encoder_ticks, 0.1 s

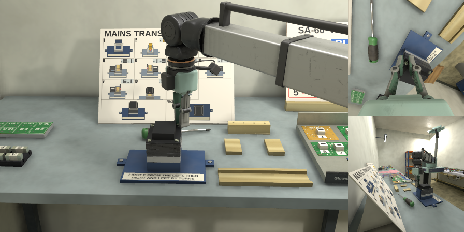R joints 46 92 170 170 0 -92 103, 603 -578 104, 0 0 -100, -51 86 0, 13. Torso joints 608. Base. Camera 566 285 505, 6 -91 -41, -100 -6 -2
2575,3099,170,170,2049,997,3218,13,608,0,0,2048

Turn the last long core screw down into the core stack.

2574,3099,173,173,2049,997,2775,13,608,0,0,2048
